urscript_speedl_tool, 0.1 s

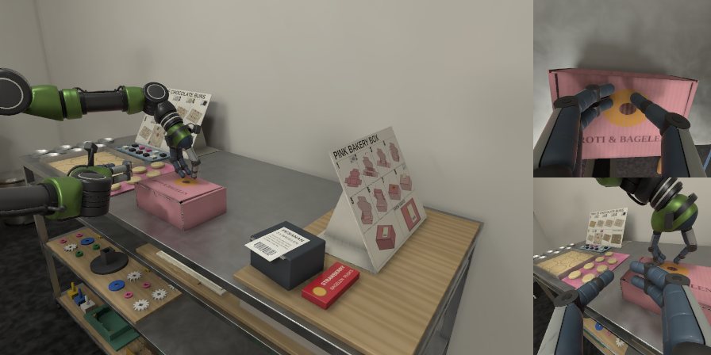R -384 303 855, 13 11 99, 99 0 -13, 22, tips 0 -20 146, 12 19 147, -12 19 147. L -227 360 985, 18 98 8, 76 -9 -65, 22, tips 0 20 146, 12 -19 146, -12 -19 146. Base. Camera 463, 1 35 94, 100 -2 0

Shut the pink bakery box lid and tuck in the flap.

speedl(in_tool([0.000, 0.000, 0.000, 0.00, 0.00, 0.00]), a=5) # right
rq_move(211) # right
set_thumb([0.000, 0.000, 0.000]) # right
set_index([0.000, 0.000, 0.000]) # right
set_middle([0.000, 0.000, 0.000]) # right
speedl(in_tool([-0.033, 0.022, -0.096, 0.00, 0.00, 0.00]), a=5) # left
rq_move(206) # left
set_thumb([0.000, 0.000, 0.000]) # left
set_index([0.000, 0.000, 0.000]) # left
set_middle([0.000, 0.000, 0.000]) # left
set_base([0.000, 0.000, 0.00])
